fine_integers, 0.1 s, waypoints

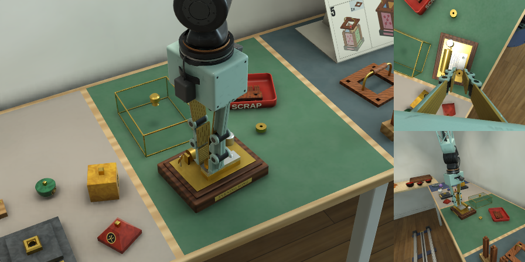R 600 -418 84, 0 0 -100, -29 96 0, 22. Camera 942 328 862, -30 -69 -66, -91 42 -4
60023,-41793,8447,-4539,31060,-9,2202

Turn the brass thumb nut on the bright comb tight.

60005,-41800,8494,-2037,31324,-7,29
